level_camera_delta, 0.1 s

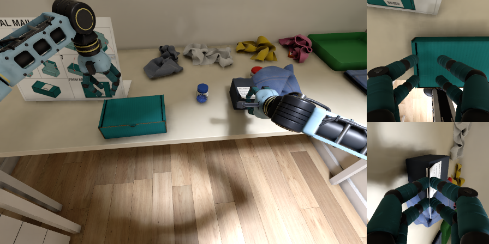R 237 419 449, 0 57 82, 0 -82 57, 0, tips 18 -2 129, 19 8 130, -19 8 130, -19 -3 129. L -253 385 466, 0 100 3, 99 0 11, 26, tips 18 21 131, 19 -21 131, -19 -21 131, -19 21 131. Base. Head 2 50. Camera 1305, 0 77 64, 100 0 0

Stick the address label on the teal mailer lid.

R479465494t500511494i500478487m500477487r500516491 L500500500500500500501i500500500m500500500r500500500 B500500500
